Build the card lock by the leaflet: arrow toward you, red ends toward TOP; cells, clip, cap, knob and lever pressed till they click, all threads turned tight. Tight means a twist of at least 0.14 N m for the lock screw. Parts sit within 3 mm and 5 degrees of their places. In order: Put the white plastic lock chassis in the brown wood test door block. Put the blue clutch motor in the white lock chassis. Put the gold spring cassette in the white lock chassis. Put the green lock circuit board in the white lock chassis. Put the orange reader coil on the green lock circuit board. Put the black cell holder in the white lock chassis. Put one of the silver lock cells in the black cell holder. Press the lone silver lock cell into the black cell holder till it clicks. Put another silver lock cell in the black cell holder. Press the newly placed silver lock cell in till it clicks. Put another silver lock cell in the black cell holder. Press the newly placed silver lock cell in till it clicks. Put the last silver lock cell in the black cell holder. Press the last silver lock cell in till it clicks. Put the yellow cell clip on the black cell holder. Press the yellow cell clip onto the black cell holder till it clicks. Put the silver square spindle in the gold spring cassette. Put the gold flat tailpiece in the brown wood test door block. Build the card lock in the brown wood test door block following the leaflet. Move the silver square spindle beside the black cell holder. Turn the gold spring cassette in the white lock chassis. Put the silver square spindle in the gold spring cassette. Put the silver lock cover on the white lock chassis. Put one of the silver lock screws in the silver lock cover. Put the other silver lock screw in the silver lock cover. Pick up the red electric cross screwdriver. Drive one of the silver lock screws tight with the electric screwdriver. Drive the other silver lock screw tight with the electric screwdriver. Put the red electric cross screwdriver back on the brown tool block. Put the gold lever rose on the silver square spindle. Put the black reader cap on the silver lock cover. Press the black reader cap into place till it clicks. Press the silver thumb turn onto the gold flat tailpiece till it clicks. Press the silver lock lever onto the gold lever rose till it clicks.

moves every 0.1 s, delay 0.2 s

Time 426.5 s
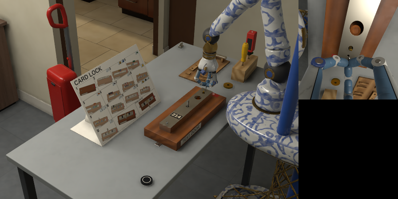C534 R566765666503600497439504579003t500491633i508505632m492505633e609639644

R499501499
R499500500501500498500
R500500500
hold
hold
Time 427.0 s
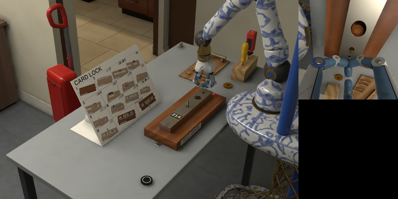C534 R566765666514599501440508579003t500491633i508505632m492505633e605641645

R500501500501500499500
R500503499502500499500
R499505499502501499500
R500505500
R500505500
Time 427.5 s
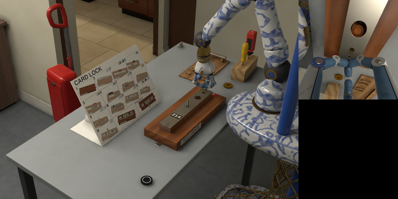C534 R565767666515599503440507580003t500491633i508505632m492505633e604641645

R500505500
hold
hold
hold
R500502500
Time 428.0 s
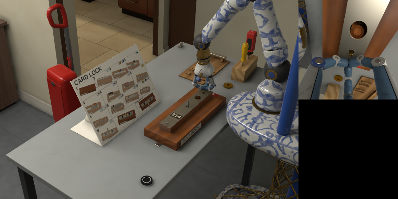C534 R565769666515599503440507580003t500491633i508505632m492505633e603642646

R500504500500499500500t500503498i498498499m503498498
R500504500t500501499i499499499m501499499
Rt500499500i501500500m499500500
R500500500t500498500i502502500m499501500
Rt500498500i503502501m498501500
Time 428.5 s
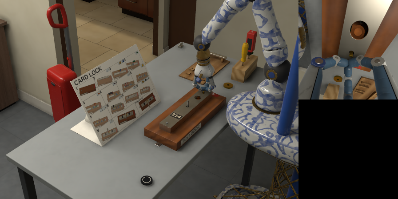C534 R566770666515599503440507579003t500491633i508504632m491505634e602642647

Rt500497500i503502500m498502500
Rt500495499i504503500m496502499
Ri503502500
hold
Rt500499500
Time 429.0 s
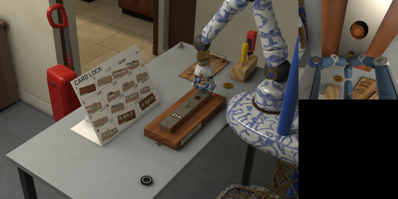C534 R565770666515599503440507579013t500486632i512507632m487507633e602642647

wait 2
R500495500
R500490500
R500486500
R500485500
R500487500
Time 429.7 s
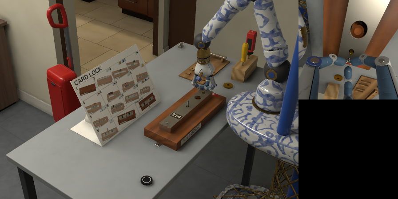C534 R565766666515599503440507579015t500484632i513508632m486508633e604641645

R500491500
R500495500
hold
hold
hold
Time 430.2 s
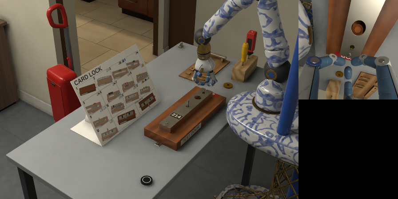C534 R565762666515599503440507579015t500484632i513508632m486508633e607640643

Rt500497502i503501502m498501502
Rt500483511i515508511m486508511
Rt500463516i535520517m465520517
Rt500447513i545526513m455526513
Rt500455504i541524504m459524504
Rt500469497i528516497m472516497
hold
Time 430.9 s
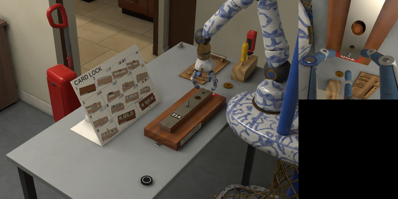C534 R565762666515599503440507579103t500440650i551529650m449529650e607640643

hold
Rt500498500
hold
hold
R500497500
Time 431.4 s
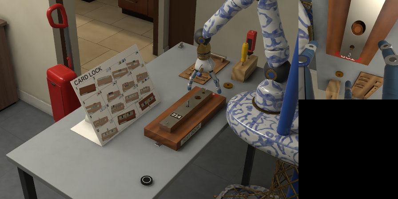C534 R565762666515599503440507579142t500418646i571541647m429541647e607640643

R500492500
R501480500
R501466500t500503500i498499500m502499500
R501453500t500508500i493496500m507496500
R502446502500501499500t500512500i490494500m510495500
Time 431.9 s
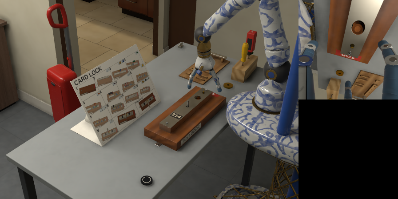C534 R565754666515599503440507579142t500419647i571540647m429540647e612638639

R505444505500503499500t500510500i490495500m509495500
R509445511500506500500t500508499i491495499m509495499
R517450520499516500500t500506499i491495499m509495499
R524459530499527500500t500505500i490494500m509495500
R528473536500533501500t500506500i489494500m510494500
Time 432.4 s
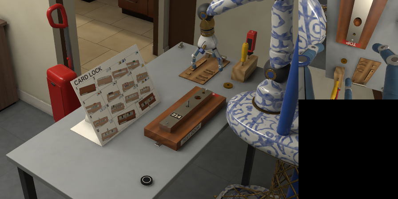C534 R568729669514599503445506583117t500433647i557533647m443533647e625635628

R530484538500535501500t500507500i489494500m511494500
R530492536501536501500t500508500i490494500m510494500
R528497535501536501500t500508500i490494500m510494500
R527500533502536501500t500508500i496497500m504497500
R526500531502535501500t500509500i496498500m504497500
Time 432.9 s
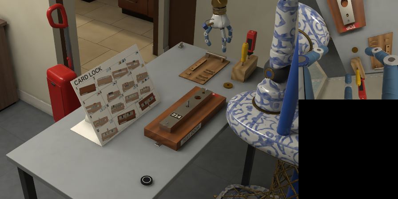C534 R582719686510599494501506600087t500443647i542524646m457525647e626635630

R525500530502535501500t500509500i498499500m503498500
R525500530502535501500t500501500
R524500530503535501500t500503500i493496499m508496499
R524500529503535500500t500504500i499500500m501500500
R524500529503535500500t500504500i497498500m503498500
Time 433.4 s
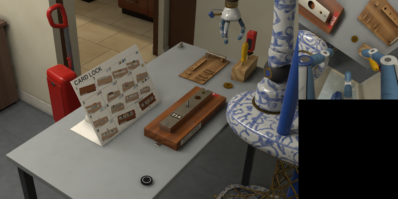C534 R596719703504600492561504579072t500453647i537521647m463521647e626635636

R524500530503536500500t500503500i503501500m497502500
R525500530503535500500i502501500
R525500530503535499500
R526500532502535499500
R527500534502535499500
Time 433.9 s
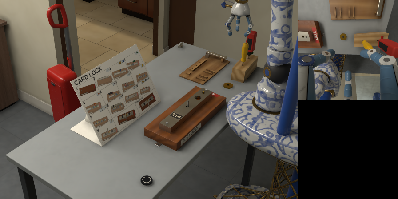C534 R608719718499600495596502527068t500457647i536520646m464521646e624637644

R530501537503535498500e501508526
R531503538503534498500
R532507539502531498500
R530512538502527498500
R521519527502517499500
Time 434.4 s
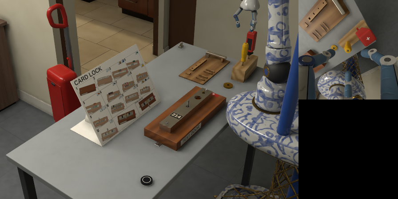C534 R625720739500600498592499460068t500458647i536521646m463521646e624642659

R512521514
R504514505
hold
hold
R499499499500500500500
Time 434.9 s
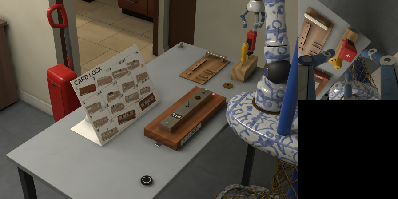C534 R632727747501600500585499447068t500458647i536521646m463521646e624646667

hold
R500500500
R500502500
R501512501
R501524501
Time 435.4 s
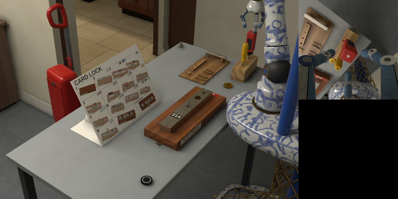C534 R632728746501600500585499447068t500458647i536521646m463521646e624646667

R501534501
R501539501
R500541500501500501500
R500540500
R500533500
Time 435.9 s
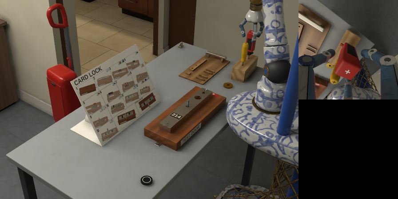C534 R632745747500600500584499447068t500458647i536521646m463521646e623649673

R500525500
R500513500
R500504499
hold
Rt500503500i498499500m502499500
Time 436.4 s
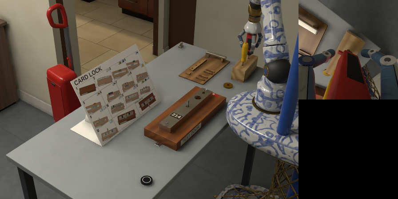C534 R632756747500600500584500446068t500458647i536521646m463521646e623652676

Rt500505500i496498500m504498500
Rt500505500
Rt500505500i496498500m504498500
Rt500505500i496498500m504497500
Rt500505500i496498500m504497500
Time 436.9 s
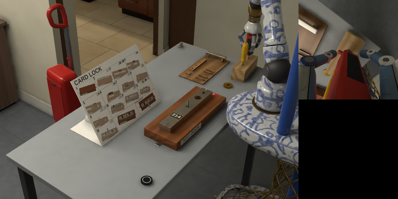C534 R632756747500600500585500447060t500463647i532519646m467519646e623652676

Rt500505500i496498500m504497500
Rt500505500i496498500m504498500
Rt500505500i496498500m504498500
Rt500505500i501500500m504498500
Rt500505500i501500500m500501500
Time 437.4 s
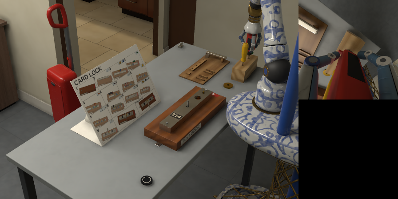C534 R632756747500600500585500447047t500471647i528516647m472516647e623652676

Rt500505498i493496498m507496498
Rt500517493i477487490m523487490
Rt500526486i465480479m536479478
Rt500529484i462479475m538478474
Ri463480476
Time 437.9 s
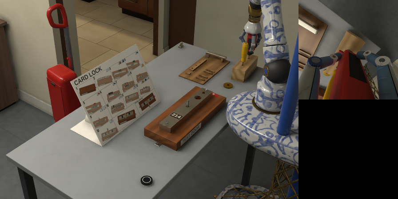C534 R632756747500600500585500447039t500476645i526514646m474514646e623652676

R500496500t500527485i463481476m537480475
R500486500
R500476500
R500469500
R500467500
R500466500
